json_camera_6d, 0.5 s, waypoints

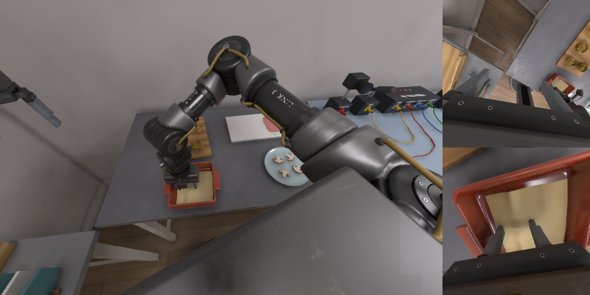R -133 152 582, 0 62 78, 100 -7 6, 52. L -470 -44 351, 0 62 78, 90 -35 27, 110. Base. Head -26 52. Camera 570, 0 -62 -78
{"right": {"position": [-0.133, 0.152, 0.582], "rotation": [-0.090, -0.781, 0.618, 0.996, -0.069, 0.058], "gripper": 0.052}, "left": {"position": [-0.470, -0.044, 0.351], "rotation": [-0.440, -0.704, 0.558, 0.898, -0.345, 0.274], "gripper": 0.110}, "base": [0.000, 0.000, 0.000], "head": [-0.456, 0.901]}

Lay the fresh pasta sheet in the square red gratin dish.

{"right": {"position": [-0.136, 0.153, 0.584], "rotation": [-0.090, -0.781, 0.619, 0.996, -0.070, 0.056], "gripper": 0.049}, "left": {"position": [-0.470, -0.045, 0.352], "rotation": [-0.440, -0.703, 0.558, 0.898, -0.345, 0.273], "gripper": 0.110}, "base": [0.000, 0.000, 0.000], "head": [-0.455, 0.901]}
